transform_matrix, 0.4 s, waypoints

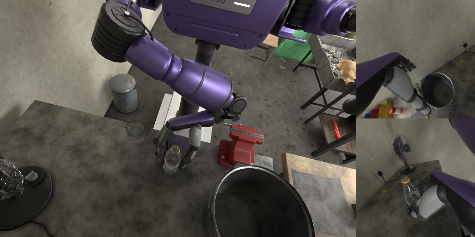R 715 -40 82, 76 -8 -64, -8 -100 2, 52, tips 27 41 218, 37 119 220, 7 121 220, -22 113 213, -48 116 191. L 815 244 566, 0 0 -100, -100 0 0, 168, tips 26 19 216, 37 -182 218, 7 -183 219, -22 -184 213, -49 -181 180. Camera 968 -45 773, -55 -2 -83, -21 97 12
right matrix: 0.640 -0.083 0.764 0.715 -0.038 -0.996 -0.077 -0.040 0.767 0.020 -0.641 0.082; gripper: 0.052; thumb: 0.027 0.041 0.218; index: 0.037 0.119 0.220; middle: 0.007 0.121 0.220; ring: -0.022 0.113 0.213; little: -0.048 0.116 0.191
left matrix: 0.003 -1.000 0.000 0.815 -1.000 -0.003 0.004 0.244 -0.004 0.000 -1.000 0.566; gripper: 0.168; thumb: 0.026 0.019 0.216; index: 0.037 -0.182 0.218; middle: 0.007 -0.183 0.219; ring: -0.022 -0.184 0.213; little: -0.049 -0.181 0.180

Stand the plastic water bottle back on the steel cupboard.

right matrix: 0.641 -0.083 0.763 0.714 -0.038 -0.996 -0.077 -0.040 0.767 0.021 -0.642 0.082; gripper: 0.061; thumb: 0.027 0.037 0.218; index: 0.037 0.123 0.220; middle: 0.007 0.126 0.220; ring: -0.022 0.118 0.213; little: -0.048 0.122 0.191
